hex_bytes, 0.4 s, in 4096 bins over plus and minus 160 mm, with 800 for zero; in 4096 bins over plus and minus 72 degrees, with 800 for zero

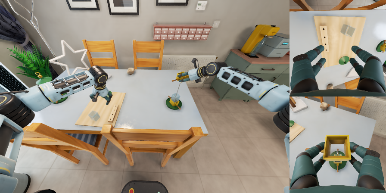R 274 384 575, -32 67 67, 90 0 44, 51, tips 19 -34 131, 19 32 130, -19 32 131, -19 -35 131. L -283 467 436, -27 95 15, -96 -28 8, 65, tips 19 41 131, 19 -41 131, -19 -40 131, -19 40 131. Base. Head 2 45. Camera 686, 0 71 71, 100 0 0

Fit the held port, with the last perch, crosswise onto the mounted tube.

55B80EA637FF800807AE18008008008008008008008008008008008008A888F901736826ADD69C800800800800800800800800800800800800800800800800800
